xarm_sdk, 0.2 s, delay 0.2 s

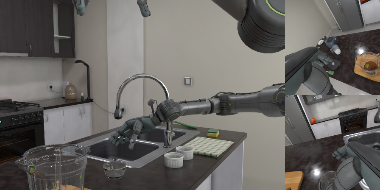R 615 -623 142, 65 34 -68, 47 -88 0, 114, tips 18 -13 147, 25 124 148, 5 125 149, -15 125 145, -34 123 122. L 704 -93 585, 0 0 -100, -100 0 0, 114, tips 18 13 147, 25 -124 148, 5 -124 149, -15 -125 145, -33 -123 122. Camera 776 503 466, -22 -97 -11, -98 22 0
right.set_servo_cartesian([615.3, -622.9, 141.9, 179.6, -47.3, 28.1])
right.set_gripper_position(850)
right.move_thumb(18.2, -12.9, 146.9)
right.move_index(25.5, 123.9, 148.5)
right.move_middle(4.8, 124.5, 149.1)
right.move_ring(-15.3, 124.9, 144.8)
right.move_little(-33.6, 123.1, 122.3)
left.set_servo_cartesian([703.6, -93.2, 584.7, 180.0, 0.0, -89.9])
left.set_gripper_position(850)
left.move_thumb(17.9, 12.6, 147.0)
left.move_index(25.1, -124.1, 148.4)
left.move_middle(4.8, -124.5, 149.1)
left.move_ring(-14.9, -125.3, 144.6)
left.move_little(-33.4, -122.9, 122.4)

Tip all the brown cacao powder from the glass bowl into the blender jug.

right.set_servo_cartesian([616.2, -622.3, 191.1, 179.8, -47.1, 28.1])
right.set_gripper_position(849)
right.move_thumb(18.3, -13.0, 147.0)
right.move_index(25.4, 124.0, 148.8)
right.move_middle(4.9, 124.3, 149.0)
right.move_ring(-15.2, 125.1, 144.8)
right.move_little(-33.5, 123.2, 122.4)
left.set_servo_cartesian([703.7, -93.1, 584.6, 180.0, 0.0, -89.9])
